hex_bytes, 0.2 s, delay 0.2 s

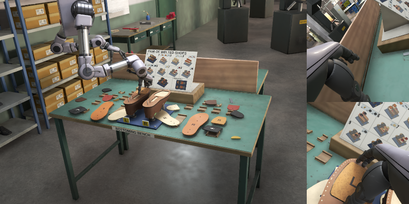R -119 701 1841, -16 98 11, 44 -3 90, 95, tips 15 -9 124, 25 100 125, 5 100 125, -11 40 66, -27 38 60. L -332 617 2315, 15 99 6, -98 16 -15, 96, tips 15 12 123, 26 -103 125, 5 -106 125, -16 -106 122, -40 -102 103. Base. Camera 837, -3 40 92, 100 7 0

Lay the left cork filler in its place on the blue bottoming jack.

80B8007B8800800800039800800800800800800800800800800800800800800800800800800800800800000800800800800800800800800800800800800800800800800800800
